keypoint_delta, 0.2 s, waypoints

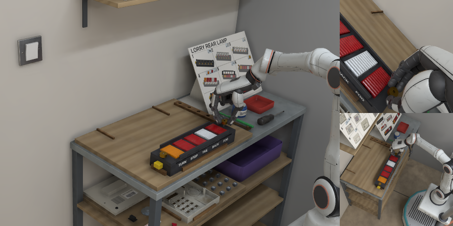R 276 869 1723, 1 100 1, -91 0 42, 17, tips 21 47 176, 34 85 177, 9 86 177, -14 60 82, -31 58 74. Camera 969, 3 45 89, 100 -7 0

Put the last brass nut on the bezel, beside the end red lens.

R502503502483500502510499490t500504499i500498499m500499500r500500500l501500501
